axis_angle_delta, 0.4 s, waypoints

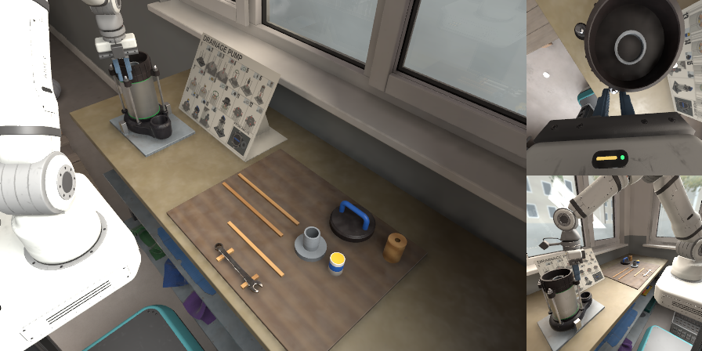R 435 436 242, 0 1 -100, 93 -37 0, 17. Base. Camera 45 -650 809, 49 55 -68, 74 -67 -1

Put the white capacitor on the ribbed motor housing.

position: 0.1 -1.1 4.3; rotation: 0.45 -0.85 0.27 0.2; gripper: 4.7
base: 0.0 0.0 0.0
